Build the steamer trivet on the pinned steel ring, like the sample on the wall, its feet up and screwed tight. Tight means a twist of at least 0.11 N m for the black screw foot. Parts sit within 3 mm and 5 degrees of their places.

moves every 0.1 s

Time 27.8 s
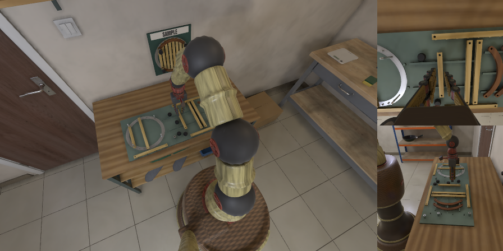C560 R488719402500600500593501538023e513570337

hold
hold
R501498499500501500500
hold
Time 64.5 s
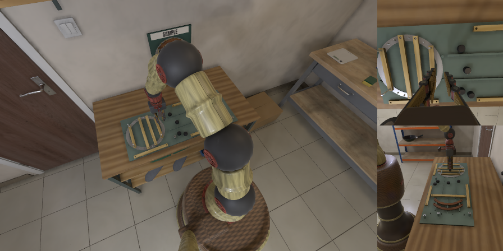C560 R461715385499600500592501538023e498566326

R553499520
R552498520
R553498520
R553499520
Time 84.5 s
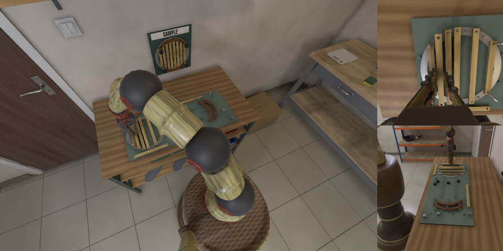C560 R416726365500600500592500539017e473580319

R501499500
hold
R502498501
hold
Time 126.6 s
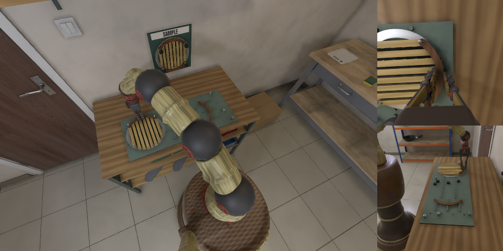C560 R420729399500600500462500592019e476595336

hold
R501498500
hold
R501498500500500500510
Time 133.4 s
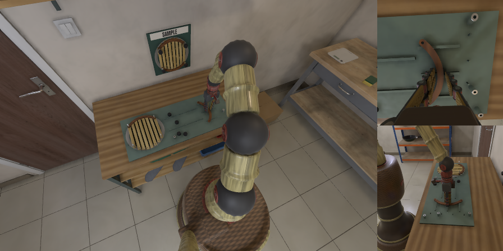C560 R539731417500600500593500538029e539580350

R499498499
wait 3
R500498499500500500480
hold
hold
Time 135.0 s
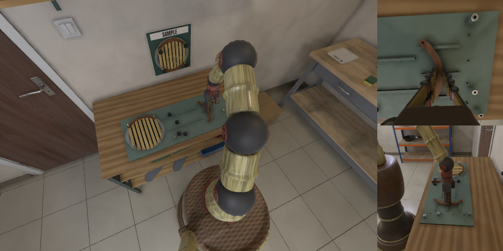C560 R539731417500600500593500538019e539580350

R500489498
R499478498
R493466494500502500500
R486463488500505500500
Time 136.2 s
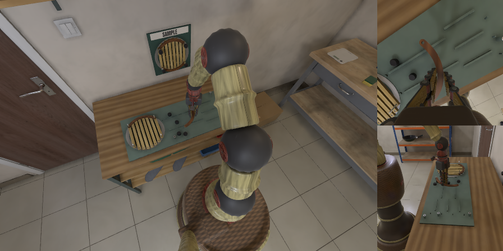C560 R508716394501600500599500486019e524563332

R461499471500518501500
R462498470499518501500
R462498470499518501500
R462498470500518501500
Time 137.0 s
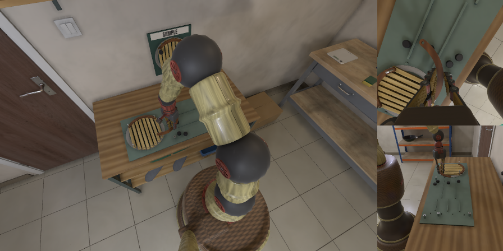C560 R476715369501600500577500436019e508559319

R463499470500518501500
R463499470500519501500
R462499470499519501500
R463498471499518501500
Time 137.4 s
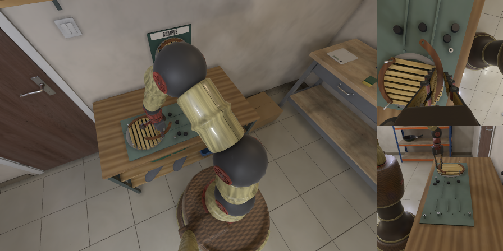C560 R459715357501600501557500418019e499559313

R465498473499517501500
R469499475499516502500
R478501481499512501500
R487502488500507501500
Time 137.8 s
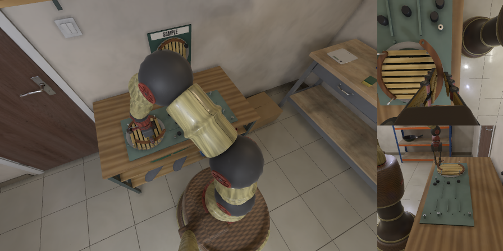C560 R448716348501600500540500408019e492560308

R494501495
hold
hold
hold
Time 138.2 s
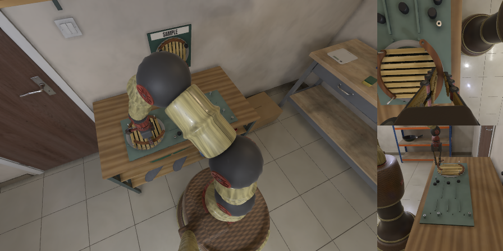C560 R447717347500600500538500408019e491560308

hold
hold
R502499500
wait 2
R502498500
hold
R501498500
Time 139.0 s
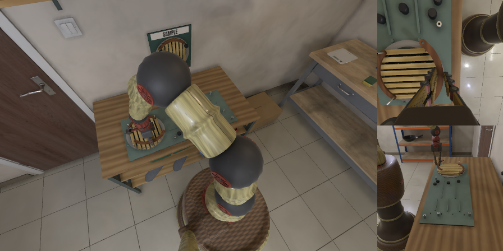C560 R447717348500600500538500408019e491560308

hold
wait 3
R496500496
R491503494
R489505493
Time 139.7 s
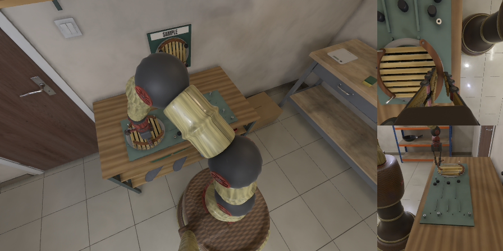C560 R445717347500600500538500408019e490561308

R492505494
R496504497
R500503499
R501503500
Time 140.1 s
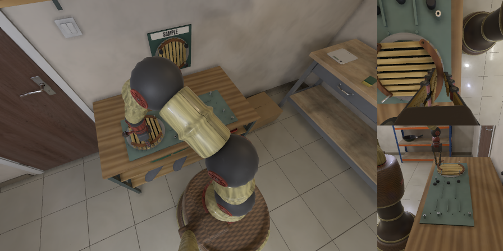C560 R443720345500600500538500408019e488563308

R501503500
R501502499
hold
hold
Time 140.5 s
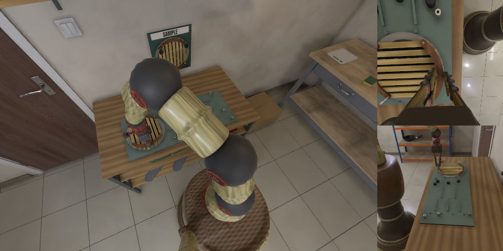C560 R442722345500600500538500408019e487564308

hold
R501504500
R501510500
R501515500
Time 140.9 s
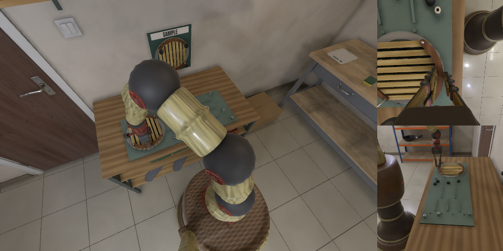C560 R442725345500600500538500408019e485566310

R501514500
R502510499
R502506499
hold
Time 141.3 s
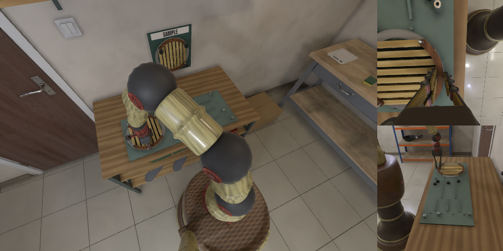C560 R443729345500600500538500408019e484569311

hold
hold
hold
R501499500500500500510
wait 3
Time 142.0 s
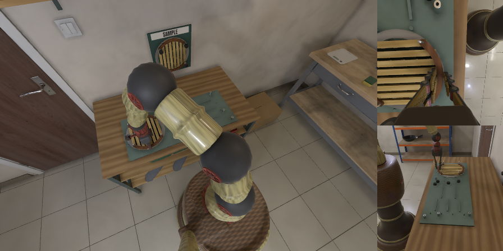C560 R442729345500600500538500408020e483569311

hold
hold
R501499499
hold
hold
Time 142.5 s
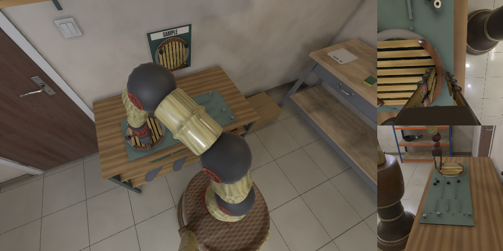C560 R442729345500600501538500408029e483569311

R502489499
R504478500
R511467505500498501500
R524466509499496500500
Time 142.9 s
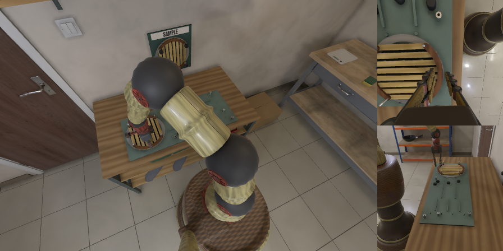C560 R446720347500600501540501408029e488564309

R536475515500493500500
R546488519500491499500
R551496521500490499500
R551498522500490499500
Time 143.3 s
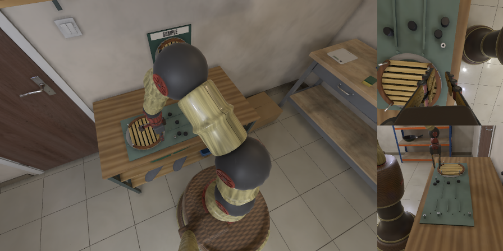C560 R464716354499600500552500414029e499558311

R549499519500490499500
R544500517500491499500
R531504512501494499500
R518509507501497499500
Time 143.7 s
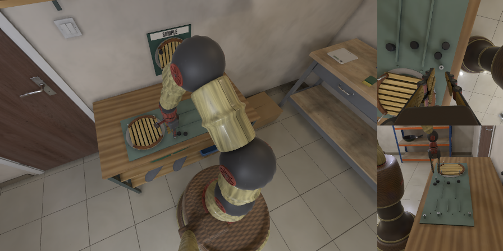C560 R479717361499600500561500420029e507557315

R507507502
hold
R501498500
R502498499500500500500
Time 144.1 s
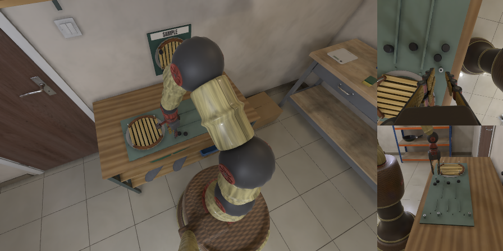C560 R480718361500600500561500421029e508558316

hold
hold
hold
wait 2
R502508500
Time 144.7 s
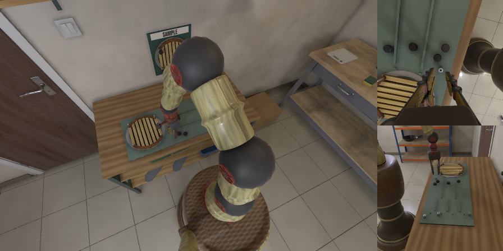C560 R480719361500600500561500421029e508558316

R504518500
R504525499
R502524499
R501518499
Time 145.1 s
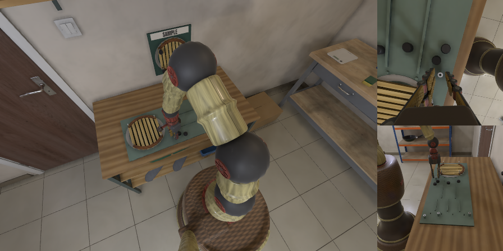C560 R481728361500600499561499421029e505565322

R501511500
hold
R502500499
hold
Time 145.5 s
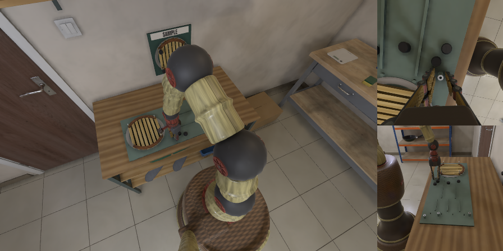C560 R481731361500600500561500421029e504567323

R501499499
R501499499500500500479
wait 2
R501498500
hold
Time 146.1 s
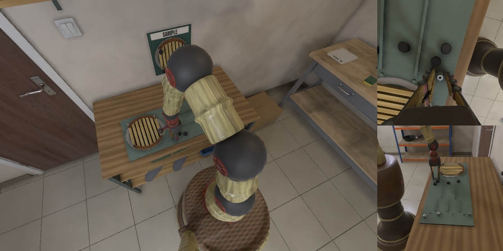C560 R481731361500600500561500421026e504567323

hold
hold
hold
hold
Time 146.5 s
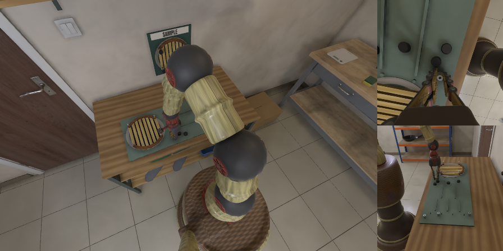C560 R481731361500600500561500421013e504567323

hold
hold
hold
R501488499
R500477499
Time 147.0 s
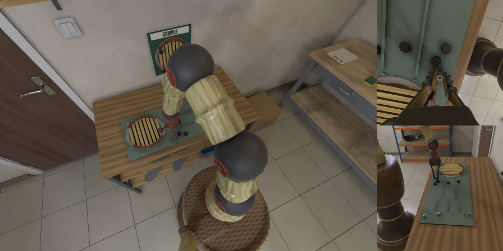C560 R481729361500600500561500421013e504566322

R495464498
R487459496500499500500
R471466493500498500500
R456481490499497500500
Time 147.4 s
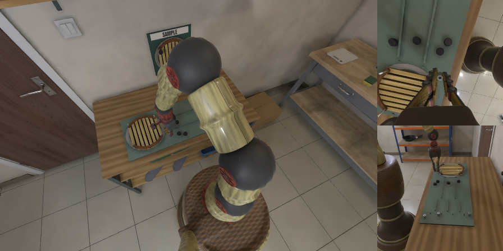C560 R471715359500600501563501422013e505557314

R447492489499496500500
R446497488499496500500
R447498487500496501500
R448498486500496502500
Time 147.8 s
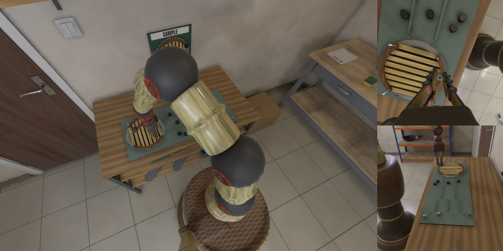C560 R450714354501600501567500426013e495560310

R447499486499496502500
R447499488499496501500
R449499489500496501500
R454499489500497501500
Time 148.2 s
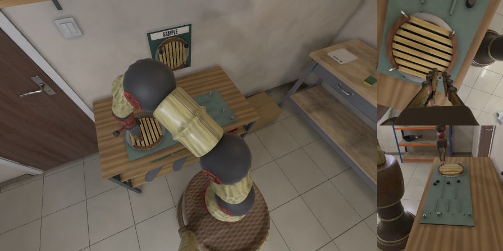C560 R428714349501600500571499430013e484565308

R465498491500498501500
R478498494500498501500
R490498497
hold
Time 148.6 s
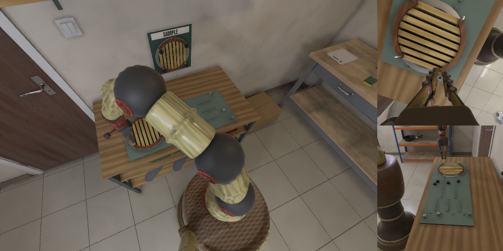C560 R419714347501600500572500431013e479567307

hold
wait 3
R501498499
hold
hold
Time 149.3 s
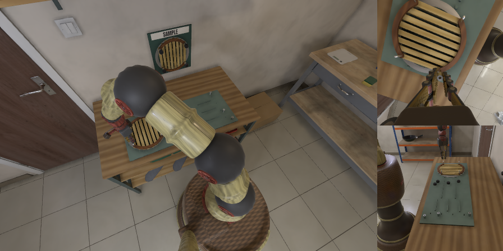C560 R419714347500600500572500431013e478567307

R500505497
R498512495
R499513495
R500508497500500501500
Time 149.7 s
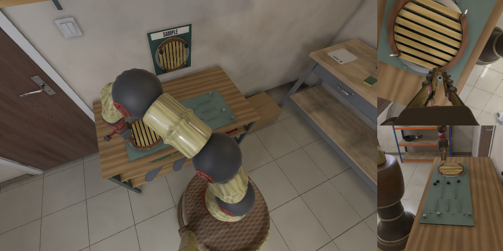C560 R418719346501600500572500431013e476570307

R501505499
R502504499
R502503499
hold
